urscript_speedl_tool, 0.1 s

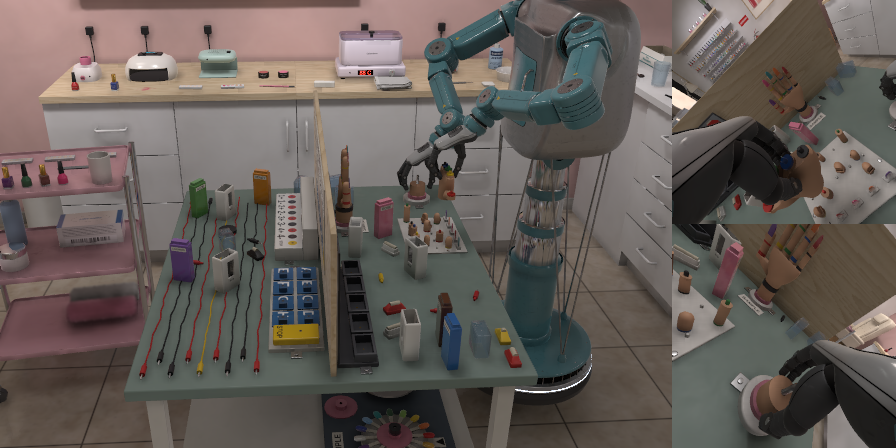R 255 868 1983, 1 100 0, -100 1 -6, 59, tips 15 10 124, 21 83 125, 4 84 125. L 296 719 1725, 0 100 0, 100 0 5, 25, tips 14 -25 124, 21 -64 125, 4 -65 125. Base. Camera 921, 0 45 89, 100 0 0

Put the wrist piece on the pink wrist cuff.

speedl(in_tool([-0.057, 0.000, -0.090, 0.00, 0.00, 0.00]), a=5) # right
rq_move(98) # right
set_thumb([0.000, 0.000, 0.000]) # right
set_index([0.000, 0.000, 0.000]) # right
set_middle([0.000, 0.000, 0.000]) # right
speedl(in_tool([0.000, 0.000, 0.000, 0.00, 0.00, 0.00]), a=5) # left
rq_move(229) # left
set_thumb([0.015, -0.001, -0.003]) # left
set_index([0.000, 0.000, 0.000]) # left
set_middle([0.000, 0.000, 0.000]) # left
set_base([0.000, 0.000, 0.00])
